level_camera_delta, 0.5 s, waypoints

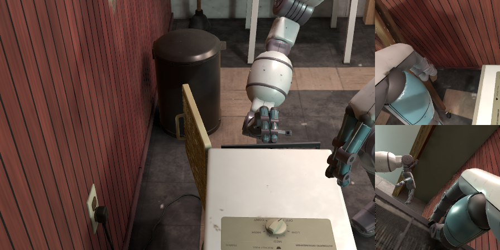R 193 868 1068, -6 0 -100, 0 -100 0, 0, tips 22 50 151, 29 70 153, 6 69 153. L 272 542 628, 0 100 0, 81 0 59, 119, tips 22 14 152, 30 -130 154, 6 -130 154. Camera 1436, -2 60 80, 100 4 0

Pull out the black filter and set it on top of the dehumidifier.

R501465517517500499500t501522491i500486494m500494497 L500500500
